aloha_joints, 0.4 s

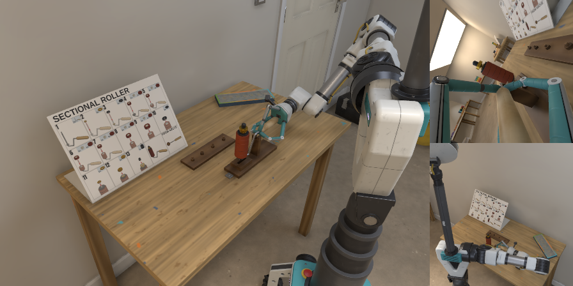R joints 60 100 -115 127 21 44 -160, 372 -224 886, 44 89 -13, -7 -11 -99, 3, tips 0 -7 166, 7 6 167, -5 4 167. Torso joints 286. Base. Camera 240 731 1555, 23 -77 -59, -96 -29 1
[1.054, 1.747, -2.005, 2.212, 0.363, 0.763, -2.798, 0.01, 0.000, -0.007, 0.166, 0.007, 0.006, 0.167, -0.005, 0.004, 0.167, 0.286, 0.000, 0.000, 0.000]

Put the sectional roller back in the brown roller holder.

[1.047, 1.714, -2.029, 2.187, 0.397, 0.773, -2.850, 0.10, 0.001, 0.008, 0.156, -0.020, -0.007, 0.144, 0.018, -0.006, 0.150, 0.287, 0.000, 0.000, 0.000]
